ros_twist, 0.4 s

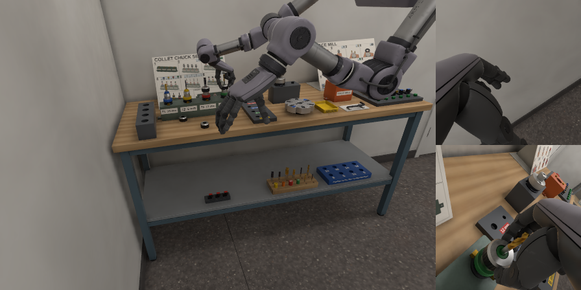R 481 -471 966, 0 1 -100, -96 -28 0, 33, tips 13 23 124, 23 73 125, 5 67 124, -12 43 56, -28 40 51. L 569 256 1086, 0 0 -100, -100 0 0, 96, tips 15 12 123, 26 -105 124, 5 -106 125, -16 -106 122, -40 -102 103. Base. Camera 717 826 1357, -12 -86 -49, -98 17 -5

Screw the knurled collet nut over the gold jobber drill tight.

right_twist: {linear: {x: 0.001, y: -0.001, z: 0.002}, angular: {x: 0.00, y: 0.00, z: 0.00}}
right_gripper: {position: 0.036}
right_thumb: {thumb_x: -0.004, thumb_y: -0.022, thumb_z: 0.003}
right_index: {index_x: 0.000, index_y: 0.013, index_z: 0.003}
right_middle: {middle_x: 0.000, middle_y: 0.008, middle_z: 0.000}
right_ring: {ring_x: 0.000, ring_y: 0.000, ring_z: 0.000}
right_little: {little_x: 0.000, little_y: 0.000, little_z: 0.000}
left_twist: {linear: {x: 0.000, y: 0.000, z: 0.000}, angular: {x: 0.00, y: 0.00, z: 0.00}}
left_gripper: {position: 0.096}
left_thumb: {thumb_x: 0.000, thumb_y: 0.000, thumb_z: 0.000}
left_index: {index_x: 0.000, index_y: 0.000, index_z: 0.000}
left_middle: {middle_x: 0.000, middle_y: 0.000, middle_z: 0.000}
left_ring: {ring_x: 0.000, ring_y: 0.000, ring_z: 0.000}
left_little: {little_x: 0.000, little_y: 0.000, little_z: 0.000}
cmd_vel: {linear: {x: 0.000, y: 0.000}, angular: {z: 0.000}}
